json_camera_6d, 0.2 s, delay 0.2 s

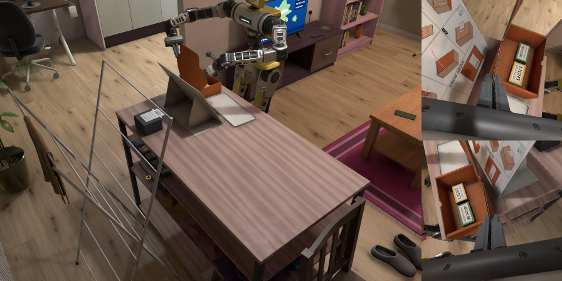R -211 -538 2274, 24 97 -8, -92 21 -32, 2. L -29 -372 2065, -52 25 81, 70 -42 58, 2. Base. Camera 2058, -1 -78 -63
{"right": {"position": [-0.211, -0.538, 2.274], "rotation": [0.292, -0.153, -0.944, -0.925, 0.206, -0.319], "gripper": 0.002}, "left": {"position": [-0.029, -0.372, 2.065], "rotation": [-0.488, -0.872, -0.041, 0.699, -0.418, 0.581], "gripper": 0.002}, "base": [0.000, 0.000, 0.000]}

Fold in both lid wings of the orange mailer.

{"right": {"position": [-0.189, -0.540, 2.278], "rotation": [0.017, -0.130, -0.991, -0.999, -0.035, -0.013], "gripper": 0.003}, "left": {"position": [-0.016, -0.383, 2.081], "rotation": [-0.639, -0.731, -0.238, 0.363, -0.559, 0.745], "gripper": 0.003}, "base": [0.000, 0.000, 0.000]}
